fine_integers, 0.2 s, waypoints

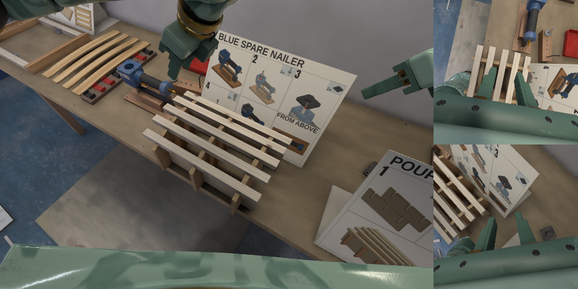R 422 -309 330, 42 23 -88, 48 -88 0, 33. L 475 82 329, 24 41 -88, 86 -51 0, 33. Base. Head 3 57. Camera 102 -21 604, 55 4 -84, 5 -100 -2
42155,-30909,33006,-28413,-7198,-7268,3325,47518,8247,32910,-24568,-14066,-6183,3323,0,0,0,507,10001

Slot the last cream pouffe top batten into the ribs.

done
